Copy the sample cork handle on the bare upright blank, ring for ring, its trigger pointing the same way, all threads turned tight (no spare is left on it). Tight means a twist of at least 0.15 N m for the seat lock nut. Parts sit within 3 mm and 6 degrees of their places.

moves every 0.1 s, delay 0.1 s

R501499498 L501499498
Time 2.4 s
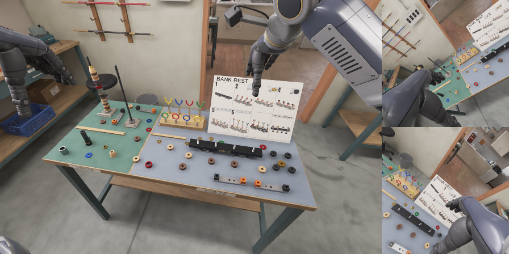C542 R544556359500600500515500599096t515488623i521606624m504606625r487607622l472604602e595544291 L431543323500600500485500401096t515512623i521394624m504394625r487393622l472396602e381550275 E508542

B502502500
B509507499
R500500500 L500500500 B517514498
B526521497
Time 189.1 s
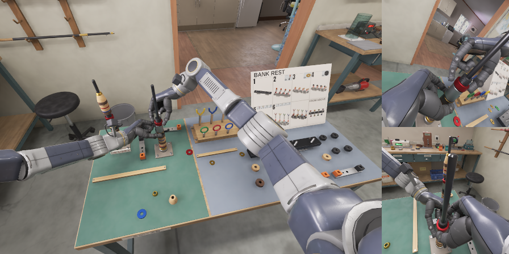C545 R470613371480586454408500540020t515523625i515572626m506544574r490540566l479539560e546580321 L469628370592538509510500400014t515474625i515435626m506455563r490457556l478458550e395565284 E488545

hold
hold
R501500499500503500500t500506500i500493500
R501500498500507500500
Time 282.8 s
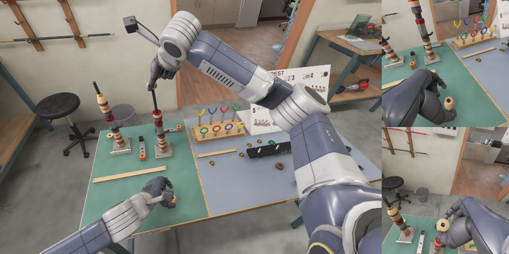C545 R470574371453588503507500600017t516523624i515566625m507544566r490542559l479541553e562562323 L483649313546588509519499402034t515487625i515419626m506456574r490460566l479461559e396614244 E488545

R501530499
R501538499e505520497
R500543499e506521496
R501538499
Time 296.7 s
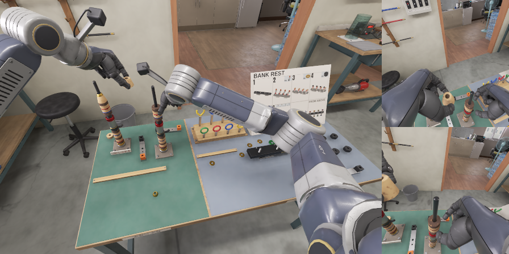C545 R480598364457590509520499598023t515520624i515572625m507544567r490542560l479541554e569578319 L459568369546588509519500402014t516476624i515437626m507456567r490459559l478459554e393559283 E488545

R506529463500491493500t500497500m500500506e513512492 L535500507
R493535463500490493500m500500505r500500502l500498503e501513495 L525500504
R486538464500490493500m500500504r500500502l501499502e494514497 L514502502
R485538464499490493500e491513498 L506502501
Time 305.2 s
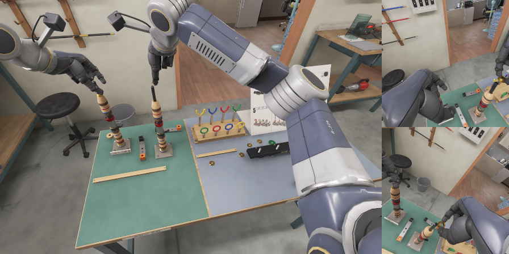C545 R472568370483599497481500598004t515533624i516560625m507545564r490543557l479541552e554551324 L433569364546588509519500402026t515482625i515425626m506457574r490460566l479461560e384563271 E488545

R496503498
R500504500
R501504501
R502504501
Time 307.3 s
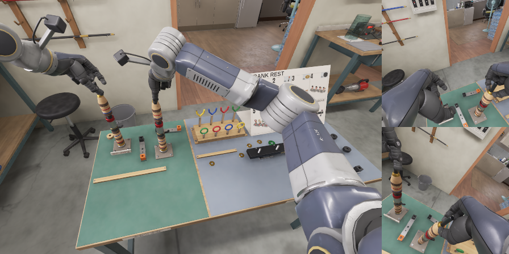C545 R471586371483599497481500598005t515533624i516560626m507545564r490543557l479541552e557562324 L433570364546588509519500402026t515482625i515425626m506457574r490460566l479461560e384563271 E488545

R521496503t499497500i499503500
R532492505t499495500i499505500m500500501r500500501l500500501e525501496
R540488507t500488500i500513500m500499505r500499502l500498503e528498495
R543486508t500481500i500520500m500500504r500498506l500498505e530499493
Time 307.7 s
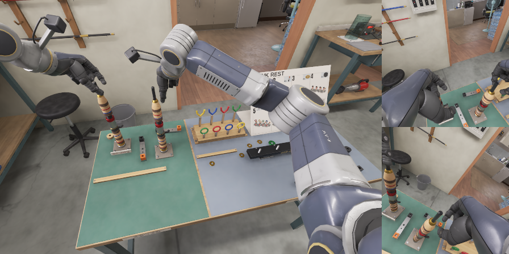C545 R481584373483599497481500598011t515529625i515564626m507545564r490543557l478541552e567562322 L433570364546588509519500402026t515482625i515425626m506457574r490460566l479461560e384563270 E488545

R542487508t500482500i500518500m500499506r500499504e528500492
R541487508m500500505r500500504e527499491
R539488507m500499505r500500503l501500502e524499491
R531489505m500499504r500500502e517500493
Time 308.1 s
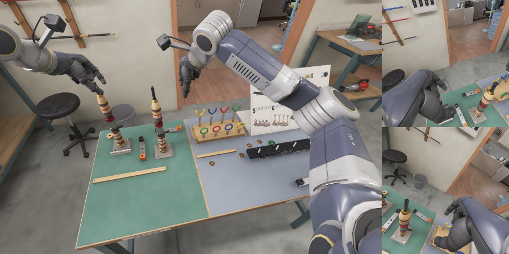C545 R501578377483598497481500598039t515510625i515583626m507544572r490541563l478539557e578561318 L433570364546588509519500402026t515482625i515425626m506457574r490460566l479461560e383563271 E488545

R521492503i500501500r500500502l501500502e509500496
R510496501e505498498
Rr500499501e500498500
R500499499500500500500r500499501l500500501
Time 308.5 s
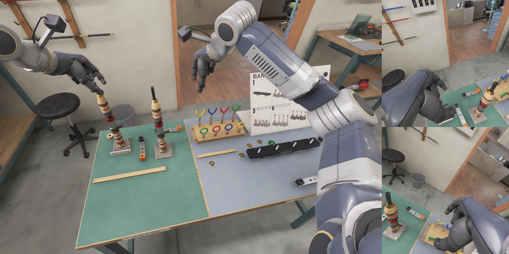C545 R507575378483599497481500598040t515509625i515584626m507543574r490541565l479539559e581560317 L433569364546588509519500402026t515482625i515425626m506457574r490460566l479461560e383562271 E488545

R500499499
hold
Rr500500501
hold
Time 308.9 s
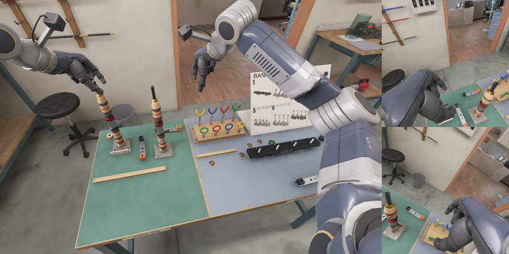C545 R507575378483598497481500598040t515509625i515584626m507543574r490540566l479539560e582560317 L433569364546588509519500402026t515482625i515425626m506457574r490460566l479461560e383563271 E488545

hold
hold
hold
hold
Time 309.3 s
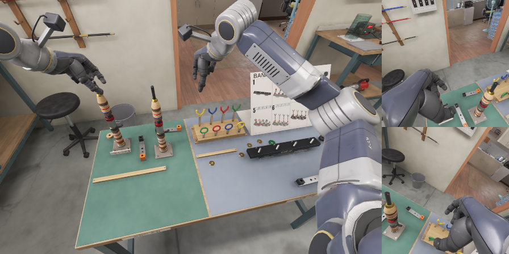C545 R507575378483598497481500598040t515509625i515584626m507543574r490540566l479539560e582560317 L433569364546588509519500402026t515482625i515425626m506457574r490460566l479461560e383563271 E488545

hold
hold
hold
hold
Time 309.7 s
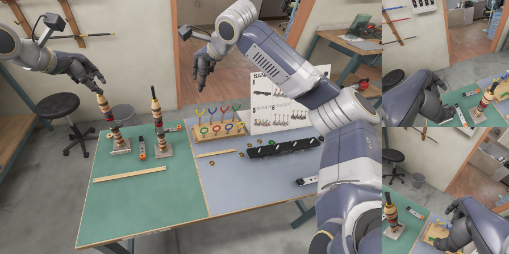C545 R507575378483598497481500598040t515509625i515584626m507543574r490540566l479539560e582560317 L433569364546588509519500402026t515482625i515425626m506457574r490460566l479461560e383563271 E488545

done
